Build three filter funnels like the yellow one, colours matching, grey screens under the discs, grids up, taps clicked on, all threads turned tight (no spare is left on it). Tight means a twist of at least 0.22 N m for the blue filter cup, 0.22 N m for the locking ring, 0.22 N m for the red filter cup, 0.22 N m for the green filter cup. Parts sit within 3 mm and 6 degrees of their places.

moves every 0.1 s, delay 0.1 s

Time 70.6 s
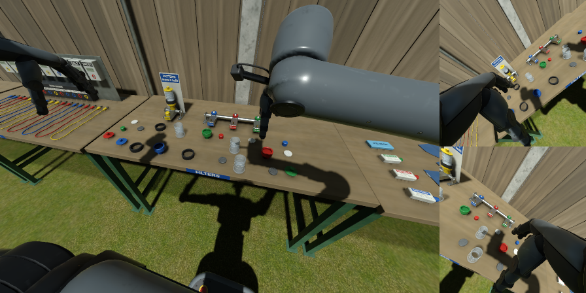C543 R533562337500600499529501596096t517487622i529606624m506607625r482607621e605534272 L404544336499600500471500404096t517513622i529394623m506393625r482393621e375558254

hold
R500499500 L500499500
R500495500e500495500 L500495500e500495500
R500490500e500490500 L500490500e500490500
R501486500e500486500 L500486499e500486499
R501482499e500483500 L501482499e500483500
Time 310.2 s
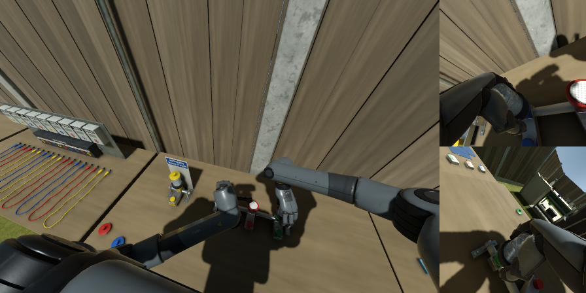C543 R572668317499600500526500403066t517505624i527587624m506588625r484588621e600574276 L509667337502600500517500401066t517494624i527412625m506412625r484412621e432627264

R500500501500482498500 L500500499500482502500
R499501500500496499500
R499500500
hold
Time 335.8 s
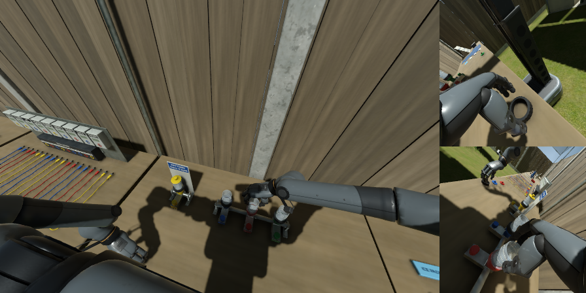C543 R540666327500600500404500529039t517519623i526575624m506575623r485570621e611566268 L409694282500600500413500549070t517497624i527410625m506410625r484410621e379562272

hold
R500500499
hold
hold
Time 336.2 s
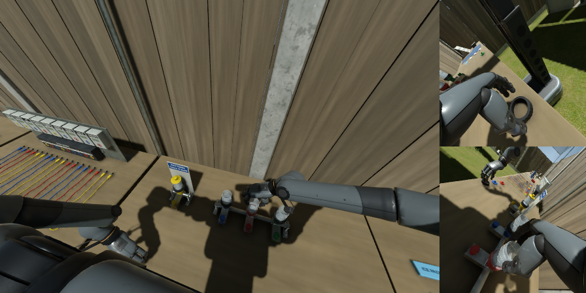C543 R540666326500600500404500529039t517519623i526575624m506575623r485570621e611566267 L409694281500600500413500549070t517497624i527410625m506410625r484410621e379562272

L501506498
L502512496500499500500
L502515496
L500514498500499500500
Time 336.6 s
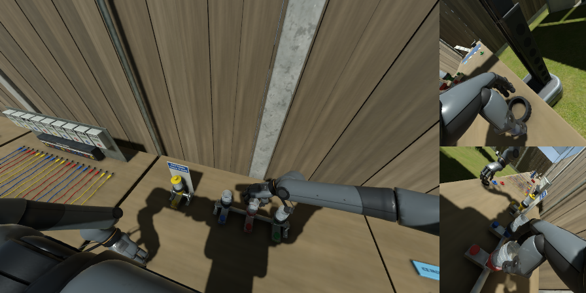C543 R540666326500600500404500529039t517519623i526575624m506575623r485570621e611566267 L410697281500600500412500548070t517497624i527410625m506410625r484410621e379564271

L500509499
hold
hold
hold
Rt501505500i500497500m500498500 Lt500495500i499506500m500505500r501506500
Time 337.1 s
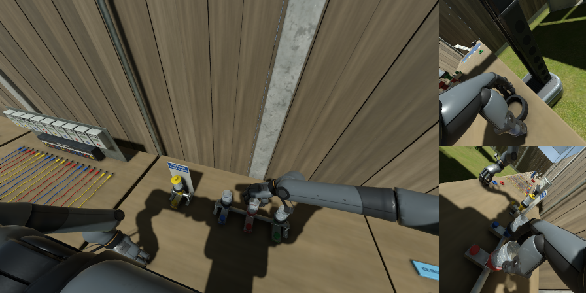C543 R540666326500600500404500529039t517519623i526575624m506575623r485570621e611566267 L410700280500600500412500548070t517497624i527410625m506410625r484410621e380568271

R500500500500501500500t500501500i500499500m500499500 L499501500t500490500i499511500m500511500r501511500
R500500500500502500500t500499500i500501500m500501500r500501500 Lt500489500i499511500m500512500r501511500
R500500500500502500500t500499500i500502500m500502500r500502500 Lt500491500i500505500m500505500r500505500
R500500500500502500500t500498500i500502500m500503500r500503500 Lt500499500i500501500m500500499r500504500
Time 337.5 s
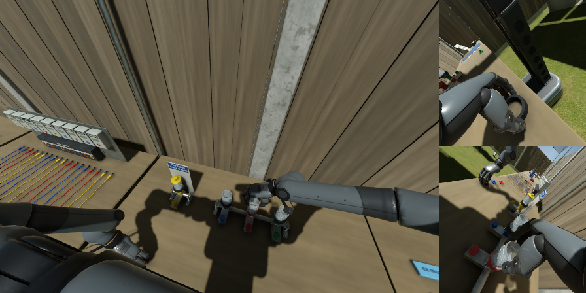C543 R540665326500600500405500531042t517517624i526576625m506576624r485570621e611565267 L410701280500600500412500548055t517490624i527420625m506418625r485421621e380568271

R500498500t500497500i500503500m500503500r500503500 Lt500493499i500503499m500502499
R500488500500501500500t500494500i500505500m500505500r499509500 Lt501487499i499507499m500504499
R500475499r499510500 Lt501484498i499508499m500505499
R501462497500499500500 Lt501484498i499510499m500507499r500502500
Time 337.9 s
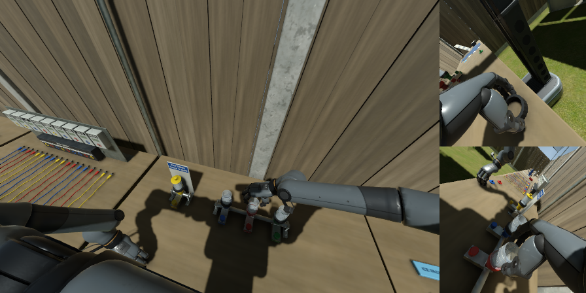C543 R540662326500600500406500533051t517513624i527580625m506580624r485577621e612564267 L410701280500600500412500548054t517489624i527420624m506418624r485424621e380568271

R503456493500498500500m500501501e512472487 L501498500
R510463480500497500500i500501500 L503490500m500508499r500502500
R517477466500497500500 L507483502500499501500
R521496458499497500500 L520480507
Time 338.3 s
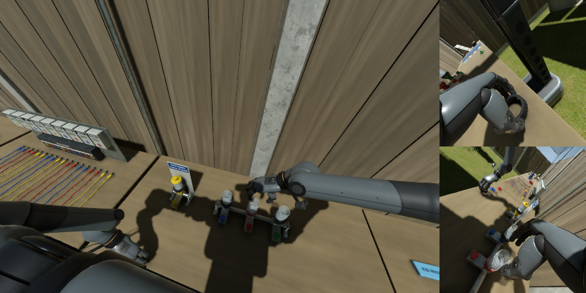C543 R543646320500600501405500530055t517511624i527582625m506582625r484582621e617554260 L411698280500600500412500547053t517489623i527420624m506418624r485426621e380567271

R522511455499497500500 L536480512500498500500
R522521456499497501500 L545481516500498499500
R521524457500497501500 L549482518500498499500
R521524457500497500500e508500472 L550482518500498500500
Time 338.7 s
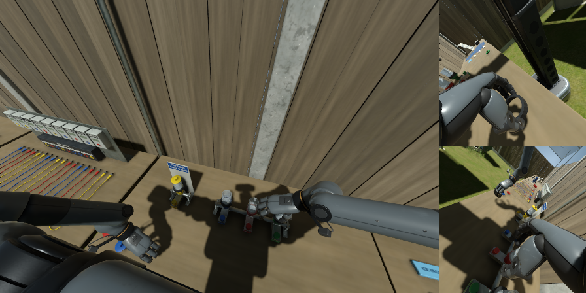C543 R552651302500600500403499526055t517511624i527582625m506582625r484583621e624551246 L425690286500600500411500545053t517489623i527420624m506418624r485426621e380561274

R520524457499497499500e506498476 L550482517500498500500
R520524457499497499500 L550482517500497499500
R521524457500497500500 L550483517499497499500
R521524457500497500500 L551483518
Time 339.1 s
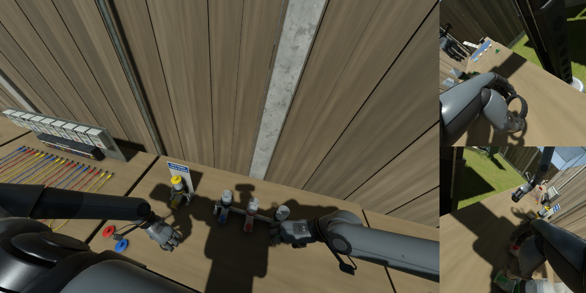C543 R561661283500600500402500522055t517511624i527582625m506582625r484583621e627551234 L447682293500600500409500542053t517489623i527420624m506418624r485426621e382562278

R521524457499497500500 L550482518500498500500e510513517
R521524457499497500500 L550482518500497499500
R522524458500497500500 L550483517500497499500
R521524457500497500500 L550483517500497499500
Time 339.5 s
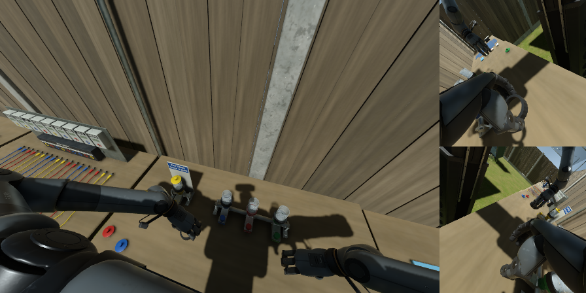C543 R569671265500600500402500517055t517511624i527582625m506582625r484583621e628552224 L468675301500600500408500540053t517489623i527420624m506418624r485426621e385567284

R521523457500497499500 L550482518
R521523457499497499500 L550482518500498500500
R521524458499497500500 L549482517500497500500
R520524460500497500500 L549482518
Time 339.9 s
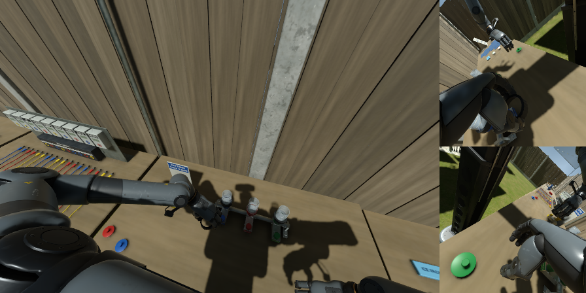C543 R578681246500600500401500513055t517511624i527582625m506582625r484583621e628554217 L490667309499600500407499536053t517489623i527420624m506418624r485426621e393577292

R519524462500497500500 L550483518500498499500
R514522471 L550483518500498500500
R509519482500498500500 L550482518500497500500
R504511491e500508503 L550482518
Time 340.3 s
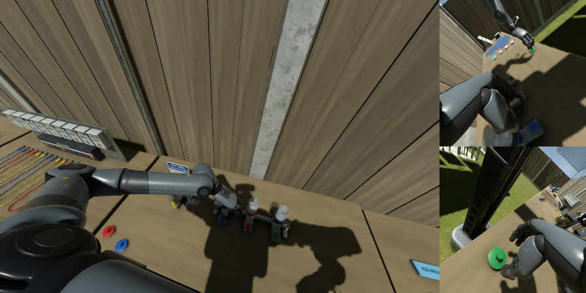C543 R585691232500600500401500510055t517511624i527582625m506582625r484583621e628559212 L511659317499600500406499533053t517489623i527420624m506418624r485426621e405586302

L549483518500498499500
L548486518500498499500
L546490517500498500500
L534501512500498500500
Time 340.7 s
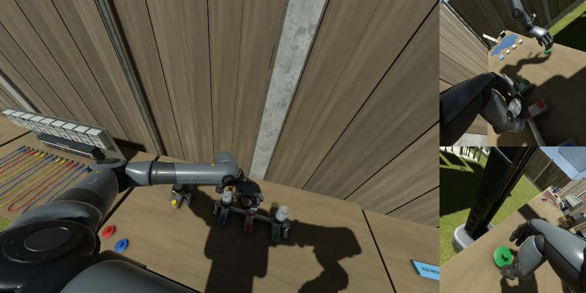C543 R586693230500600500400500509055t517511624i527582625m506582625r484583621e628560212 L532653324499600499405500530053t517489623i527420624m506418624r485426621e422590310

L521510507
L508510503501499499500
Lt502484498m500507499
hold
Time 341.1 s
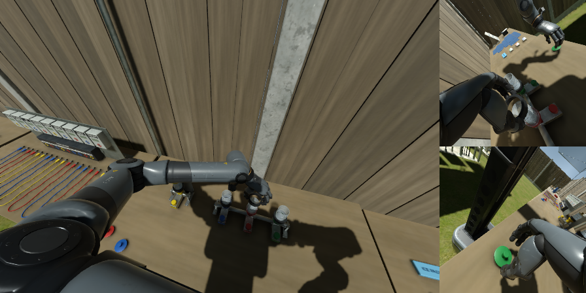C543 R586693230500600500400500509055t517511624i527582625m506582625r484583621e627560213 L540655327499600500404499529053t517489623i527420624m506418624r485426621e432592313

hold
L500502499
L499505499
L499510499
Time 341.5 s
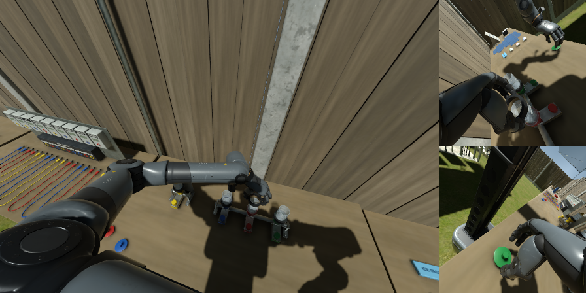C543 R586692230500600500400500509055t517511624i527582625m506582625r484583621e628560213 L540656327500600500404500529053t517489623i527420624m506418625r485426621e432593313

L499513499
L499514499
L499514500e503502499
L500517501
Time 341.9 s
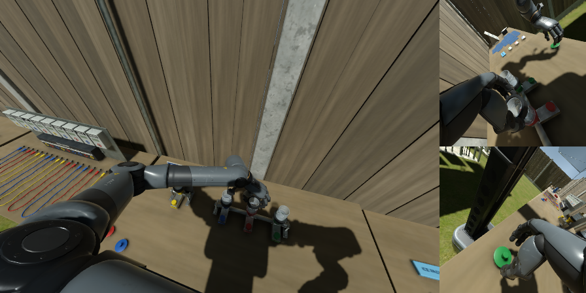C543 R586692230500600500400500509055t517511624i527582625m506582625r484583621e628560213 L540661326500600500404500529053t517489623i527420624m506418625r485426621e433595311

L500520500
L500521500
L500520500
L499515500
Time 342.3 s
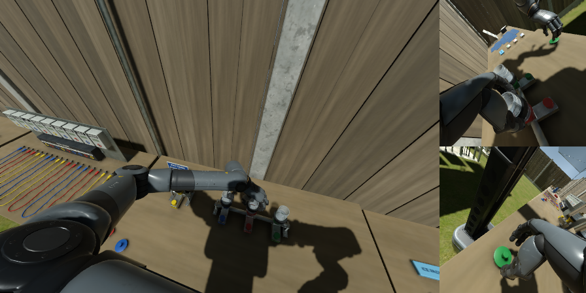C543 R586693230500600500400500509055t517511624i527582625m506582625r484583621e628561213 L540670327500600500404500529053t517489623i527420624m506418625r485426621e435597310

L499510500
R500500500 L500504500
hold
hold
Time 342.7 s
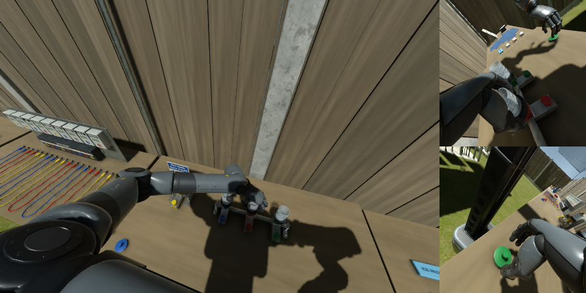C543 R586693230500600500400500509055t517511624i527582625m506582625r484583621e628561213 L540674326500600500404500529053t517489623i527420624m506418625r485426621e436599309

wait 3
L500500501
L500502501
L500504500
L499505500
L499504500
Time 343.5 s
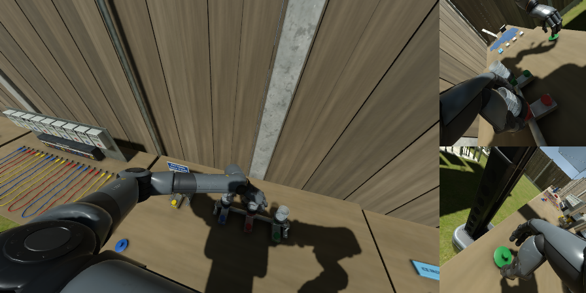C543 R586693230500600500400500509055t517511624i527582625m506582625r484583621e628561213 L540675327500600500404500529053t517489623i527420624m506418625r485426621e436599309

L499504500
L499505500
L500500500
hold
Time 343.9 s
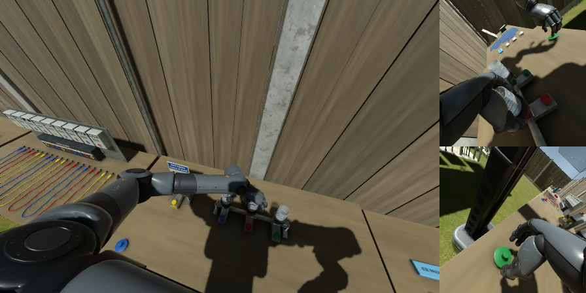C543 R586693231500600500400500509055t517511624i527582625m506582625r484583621e628561213 L540675327500600500404500529053t517489623i527420624m506418624r485426621e437600309

hold
hold
hold
hold
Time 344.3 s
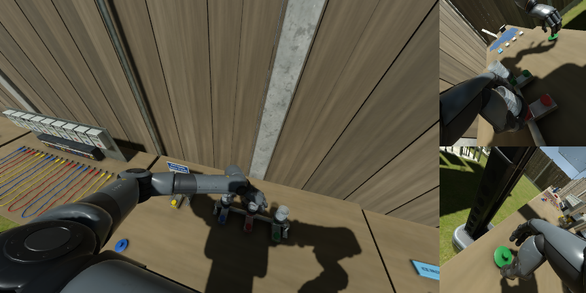C543 R586693230500600500400500509055t517511624i527582625m506582625r484583621e628561213 L540675326500600500404500529053t518488623i527419624m506418625r485426621e437600309

L498501502500520501500
L497501502500540500500
L498501502500550500500t500486499i499511499
L499501502500553500500
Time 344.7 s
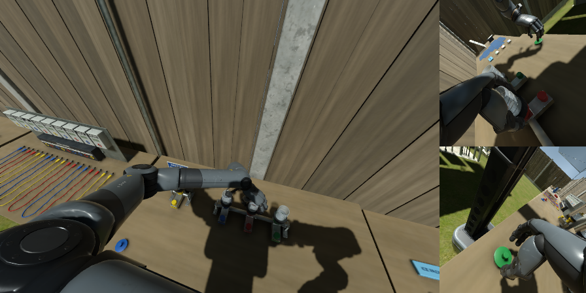C543 R586693231500600500400500509055t517511624i527582625m506582625r484583621e628561213 L540675327499600500416499555053t518487623i527419624m506417625r485426621e443597312

L499501502500554500500
L499501501500555500500
L499501501500555500500
L499501501499553500500
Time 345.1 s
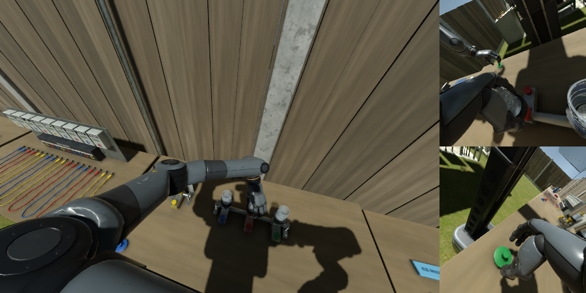C543 R586693230500600500400500509055t517511624i527582625m506582625r484583621e628561213 L539675327500600501479499598053t517488623i527420624m506418625r485426621e467593313

L500501501499537500500
L500501500500516501500
hold
hold
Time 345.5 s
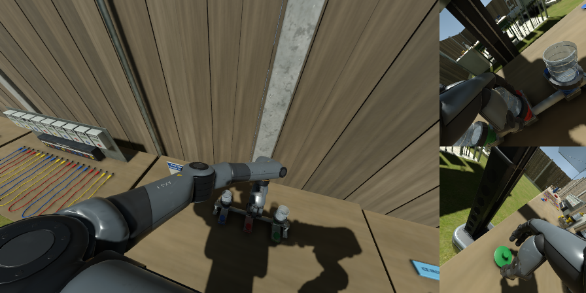C543 R586693231500600500400500509055t517511624i527582625m506582625r484583621e627561213 L539675328499600500531500595053t517488623i527420624m506418625r485426621e484590307

L499501500500501500500t501486499i500508499m500506499
L499501500500502500500t501494500i500503500m500503500
L499501500500503500500t501500500i500499500m500499500
L499501500500500500500t500501500i500499500r500499500
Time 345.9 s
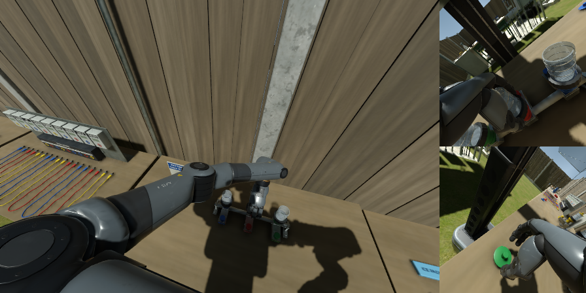C543 R586693230500600500400500509055t517511624i527582625m506582625r484583621e628561213 L539675328500600500533500595053t517489623i527420624m506418625r485426621e485590307

L499501500500481500500t500502500i500498500m500498500r500497500e482502511
L499501499499461500500t500502500i500498500m500498500r500496500
L499500500499452500500t500504500i500495500m500496500r499494500
L499499500499450500500t500504500i501495500m500496500r499489500
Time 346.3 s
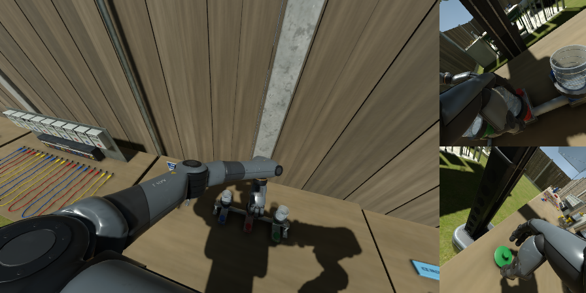C543 R586693230500600500400500509055t517511624i527582625m506582625r484583621e627561213 L539676327499600500507500600058t517491623i527418625m506416625r485423621e476591310

L499498499500449500500e440509508
L500499498500449500500t500501500i500498500
L501499498500449500500
L501500499500450500500r500499500
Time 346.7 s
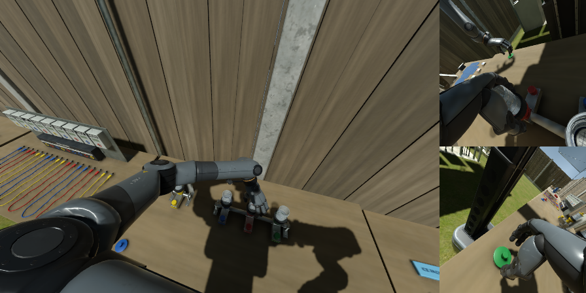C543 R586693230500600500400500509055t517511624i527582625m506582625r484583621e628561213 L539676327499600501438499578066t517495623i527413625m506412625r484413621e452595313

L500500499500452500500
L500500498500454499500
L501499497500454499500e474529470
L502499497500453499500
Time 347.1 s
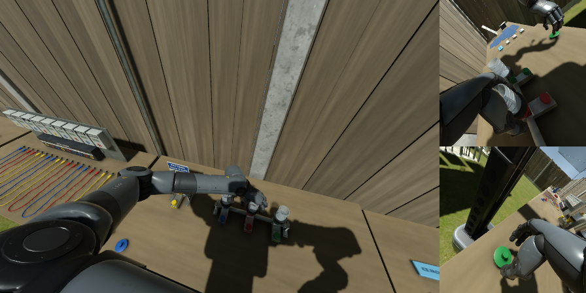C543 R586693230500600500400500509055t517511624i527582625m506582625r484583621e628561213 L539676327498600500402498518067t517495623i527412625m506412625r484412621e435599309

L502500498501452499500
L502501499501451500500
L502501500501450501500
L502501501501449501500
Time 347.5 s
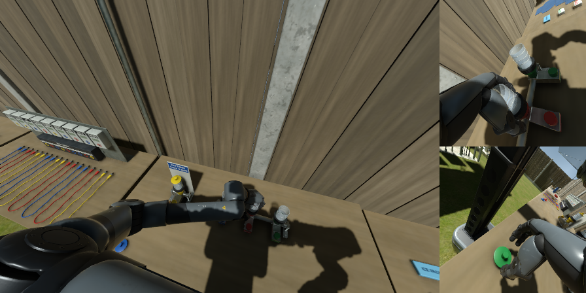C543 R586693230500600500400500509055t517511624i527582625m506582625r484583621e628560213 L540675326499600499413499450067t517495623i527412625m506412625r484412621e433617289

L502501501501449501500e536521461
L501500501501450501500e537510480
L500499501502464501500
L500499501502484501500e513501499
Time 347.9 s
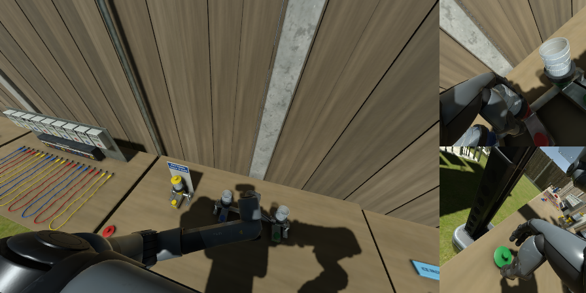C543 R586693231500600500400500509055t517511624i527582625m506582625r484583621e628561213 L540676327500600498470499405067t517495623i527412625m506412625r484412621e446626274

L500500500
hold
L500500500500500500500t500498500i500502500m500501500r500501500
L500500500500501500500t500492500i499507500m500507500r501507500
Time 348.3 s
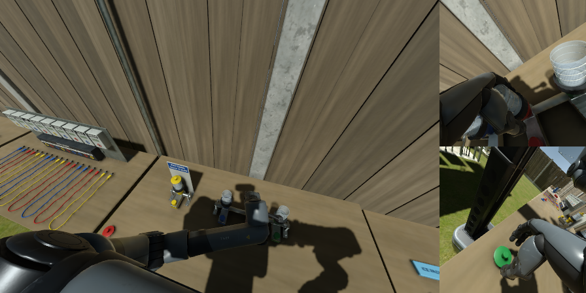C543 R586693230500600500400500509055t517511624i527582625m506582625r484583621e628560213 L540675327499600500484500401067t517495623i527412625m506412625r484412621e450626273

L500500500500502500500t500493500
L500500500500503500500t500494500i500503500m500501500r501506500
L500500500500503500500t500491500i500505500m500501500
L500499499500503500500t501485499i499508500m500502499
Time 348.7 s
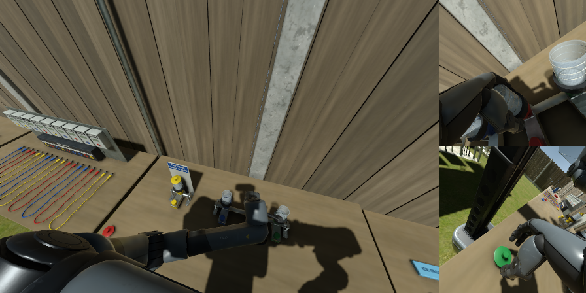C543 R586693230500600500400500509055t517511624i527582625m506582625r484583621e628560213 L540675327499600500481500402056t517489623i527417625m506417625r484419621e449626274

L500499499500503500500
L500500500500518499500t501485498i499511499m500506499r500503500
L500499500499538499500i499512499
L499499499499551499500r500503500e461479536
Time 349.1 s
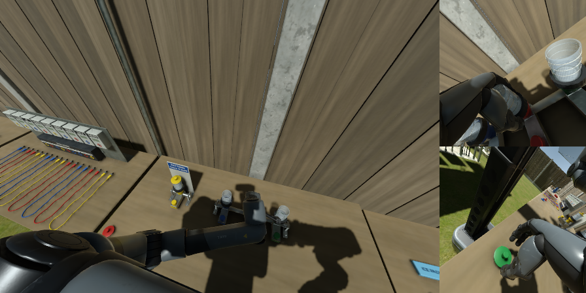C543 R586693230500600500400500509055t517511624i527582625m506582625r484583621e628561213 L540675327499600500469500405054t516487624i527417625m506416624r485421621e446626275

L499498499499554499500
L499498499499553499500
L500498499499551499500
L499497499499548499500
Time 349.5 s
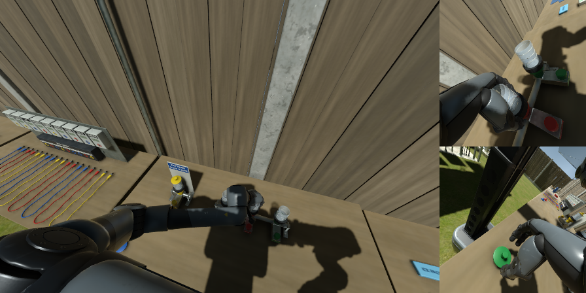C543 R586693230500600500400500509055t517511624i527582625m506582625r484583621e628561212 L540676326499600500412499453053t516486623i527417625m506416625r485423621e433614292

L499497499499544499500
L499497500500542499500
L499497500500541499500
L499497500499541500500
